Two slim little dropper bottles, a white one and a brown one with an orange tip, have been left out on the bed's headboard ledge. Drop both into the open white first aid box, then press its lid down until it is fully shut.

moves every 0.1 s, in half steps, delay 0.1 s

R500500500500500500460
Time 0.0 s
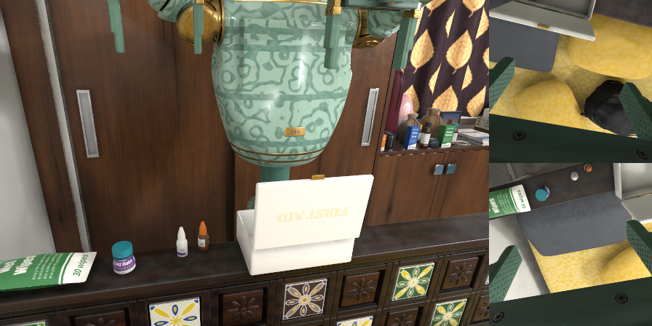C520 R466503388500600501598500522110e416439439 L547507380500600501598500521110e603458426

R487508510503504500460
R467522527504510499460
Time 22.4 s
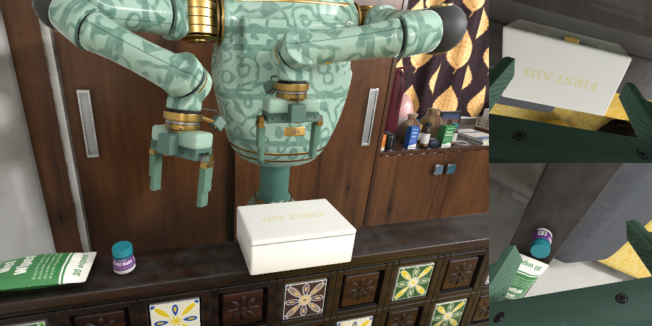C520 R470568388491599485584500446110e413484418 L525557416500600500597500522110e596490420

hold
hold
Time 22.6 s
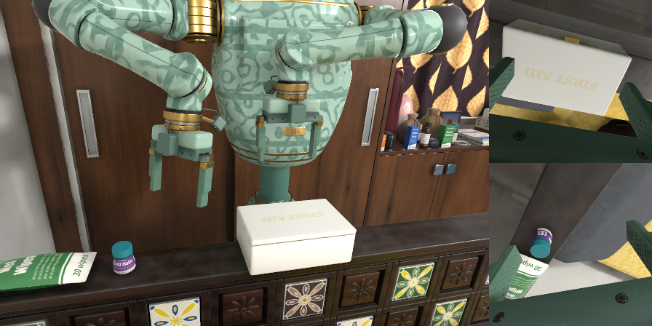C520 R470568388491599485584500446110e413484418 L525557416500600500597500522110e596490420

done
